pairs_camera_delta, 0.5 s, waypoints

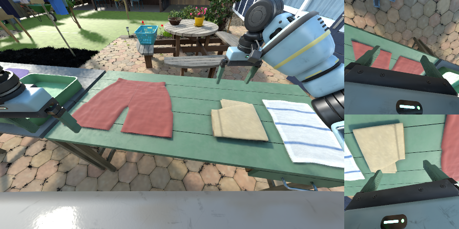R 251 -142 476, 0 64 77, -100 0 0, 110. L -326 37 317, 0 64 77, -100 0 0, 110. Base. Head 0 50. Camera 1345, 0 -64 -77

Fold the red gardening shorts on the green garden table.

R: position x=-1 y=+0 z=+1 rotation rx=-0.1 ry=+0.1 rz=-0.1 | L: position x=-1 y=+0 z=+1 rotation rx=-0.1 ry=+0.0 rz=+0.0 | base forward=+140 left=+2 turn_left=+14.8 | head pan=+0.1 tilt=+0.0
